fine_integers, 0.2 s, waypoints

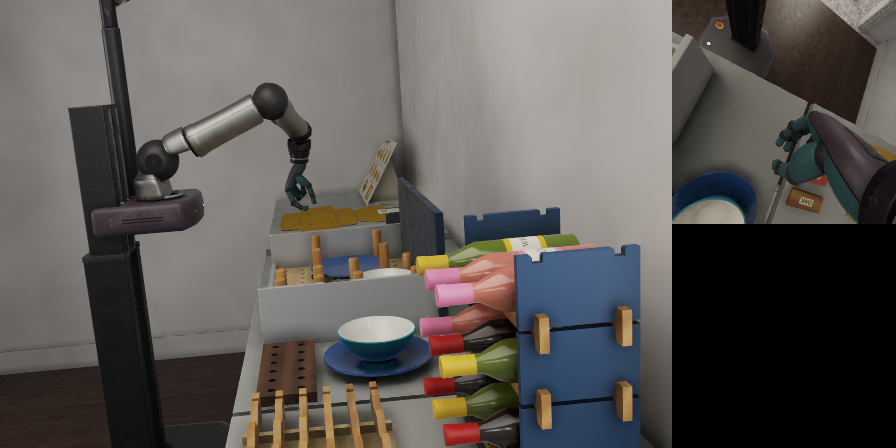R 460 315 184, 52 -11 -85, -83 17 -53, 19, tips 15 30 124, 24 64 125, 6 64 126, -10 40 66, -21 39 60. Base. Camera 498 -1971 556, 2 98 -19, 100 -4 -8
45972,31464,18366,-17255,21109,-6055,1936,1495,2971,12438,2383,6408,12544,575,6405,12558,-986,4038,6605,-2120,3882,5988,0,0,0

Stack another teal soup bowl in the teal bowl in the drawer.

45961,31474,18361,-17254,21104,-6038,1911,1537,2970,12466,2384,6334,12518,577,6398,12560,-995,4059,6526,-2098,3872,5992,2,1131,2
